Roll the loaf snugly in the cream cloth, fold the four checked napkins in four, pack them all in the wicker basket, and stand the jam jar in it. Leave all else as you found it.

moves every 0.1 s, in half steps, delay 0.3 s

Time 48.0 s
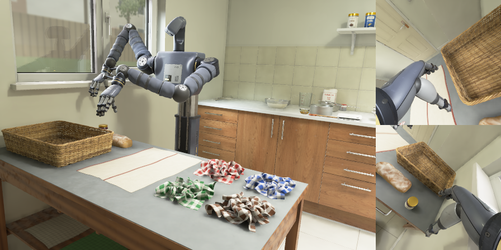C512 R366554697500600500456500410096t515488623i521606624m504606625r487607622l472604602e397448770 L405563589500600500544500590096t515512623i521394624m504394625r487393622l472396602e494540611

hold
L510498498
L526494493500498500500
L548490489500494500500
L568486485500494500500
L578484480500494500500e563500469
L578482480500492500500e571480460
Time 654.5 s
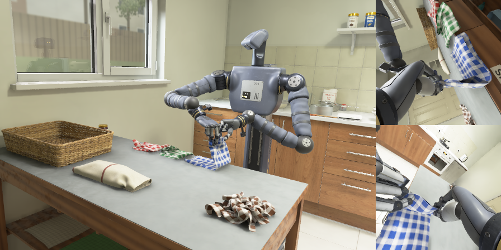C512 R535591563516597482565476428000t512537625i524546624m507553627r490543556l478542551e481553660 L548591582477540411597500475000t513460625i523449625m507449627r490457556l478458551e653596593

R472532521490504490500 L470530519486500480500
R470530521492504492500 L470530519488500480500
R472528521492504492500 L472530519488500480500
R474526519490504492500 L474528519488502482500
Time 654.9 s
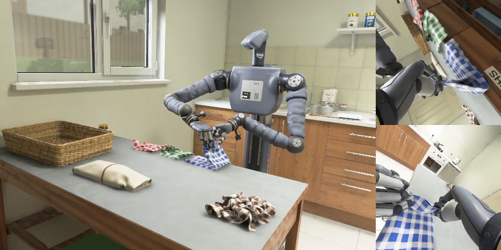C512 R529598568522594474560466428000t512537625i524546624m507553627r490543556l478542551e479558670 L542597587483533407596483477000t513460625i523449625m507449627r490457556l478458551e644598596

R476526519490506492500 L476526519490502484500
R476526519490506492500 L476524519490500484500
R476524519490504492500 L476524517490500484500
R480520514492504494500 L480520512492500486500
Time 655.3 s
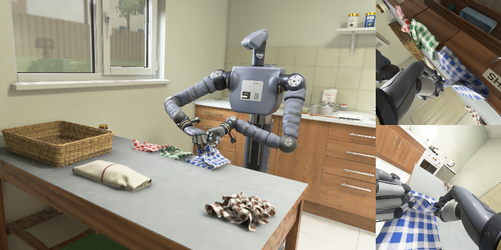C512 R523604572526590466556457429000t511538625i524546624m507553627r490543556l478542551e480563679 L536603590487526404592467479000t513460625i523449625m507449627r490457556l478458551e635598599

R486514510496502496500 L488514508494500490500
R494508504 L494506506
R498502500e498496500
Re496494500
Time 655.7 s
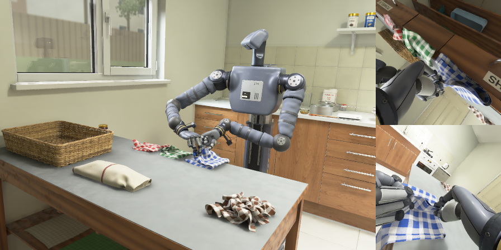C512 R519608575529587460552451430000t511538625i524546624m507553627r490543556l478542551e482568687 L532608593490521403588457481000t513460625i523449625m507449627r490457556l478458551e628598603

hold
hold
hold
R498502502498500500500 L498502502500500498500
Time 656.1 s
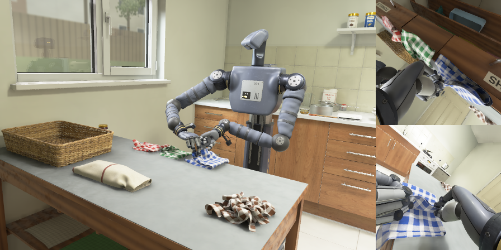C512 R518609575530587460551450430000t511538625i524546624m507553627r490543556l478542551e482568687 L531608594490520402588455482000t513460625i523449625m507449627r490457556l478458551e626598603

R494504506496500498500 L492504504498500496500
R488506510496502496500 L488506508498500496500e480494498
R482506510496502496500 L484508512498500496500e474490495
R482508510496502496500 L484510512496500494500e472488497
R482508510496502496500 L484510512496500494500e474488499
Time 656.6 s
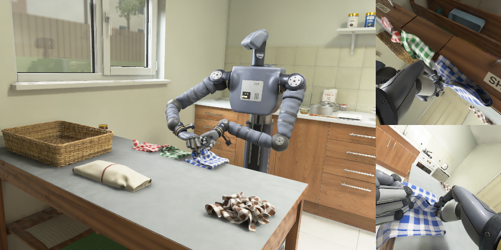C512 R518609576530586458551449431000t511538625i524546624m507553627r490543556l478542551e483569688 L531609594490519402587454482000t513460625i523449625m507449627r490457556l478458551e625598604

R486506510496500498500 L488506508498500496500
R490504508496500498500 L490504506500500496500
L496504504
hold
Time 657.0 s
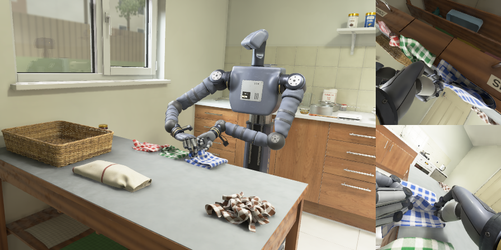C512 R514611578532584455548445432000t511538625i524546624m507553627r490543556l478542551e484571692 L527611597491517402585451483000t513460625i523449625m507449628r490457556l478458551e620595603

hold
hold
Rt509541478i493484491m497478487 Lt507459477
Rt507530485i496492495m498486491r500499502l500499501 Lt506470485i498511494m498514490r500501502l500501501
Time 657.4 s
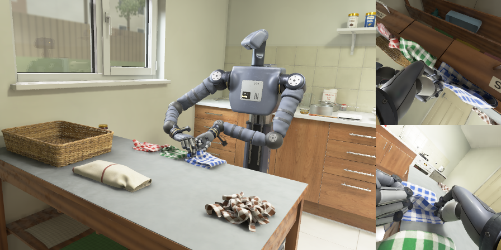C512 R513611579533582454548443433000t511538625i524546624m507553627r490543556l478542551e485572693 L526611598491517402584449484000t513460625i523449625m507449628r490457556l478458551e618595604

Rt505508496i500507501m499501497r500499504l501498505 Lt503494496i501494500m499498496r500503506l501502505
Rt504491499i501517501m500512498r500497507l500499506 Lt502511499i500484501m500487498r500502508l501501506
Rt504487501i501517502m500514500r500498507l501498507 Lt503514500i500484500m501486498r500501507l501502507
Rt502485502i500515500m500512501r500499505 Lt501515501i499489500m501488500
Rt500494501i500506500m500504501 Lt500507500i500497499m500495500r500500502
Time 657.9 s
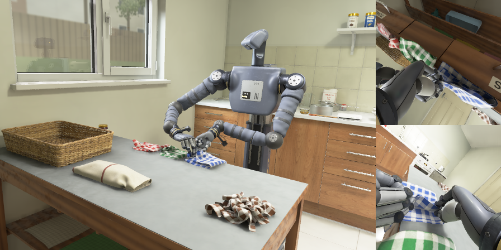C512 R513611579533582454548443433000t511540624i522549625m506554625r490542558l478541552e485572693 L526611598491517402584449483000t513459624i524448625m505446627r490458558l478459552e618595604

Ri500501499r500500502 Lt500501500m500500501l500500501
Rm500499500r500500501 Li500501500m500501500
Lm500501500
hold
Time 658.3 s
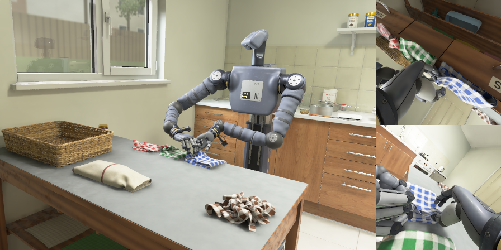C512 R513611579533582454548443433025t515527625i523567626m506568625r490540565l479539559e485572693 L526611598491517402584449484026t515474624i523433625m507433625r490459565l479461559e618595604

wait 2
R496498504 L502498506
R490498508 L504496512
R482496516 L508494522498500502500
R478494520502500502500 L511494528
R478490520 L513494528502500504500
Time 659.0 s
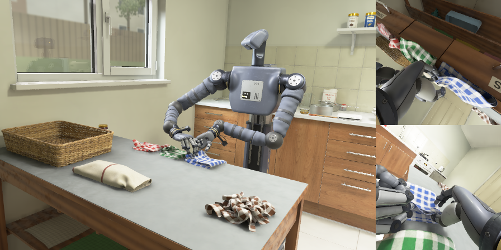C512 R512611579533583454548444433024t515527625i523566625m506567625r490540566l479539559e485572693 L526611599491517402584449484024t515473624i524433625m506434625r490459566l479461560e618595604

R480486518502500502500 L513494524504500506500
R482484516504502502500 L514496520506500508500
R484482514506502504500 L514496520506500510500
R482480514506502504500 L514496518506500512500
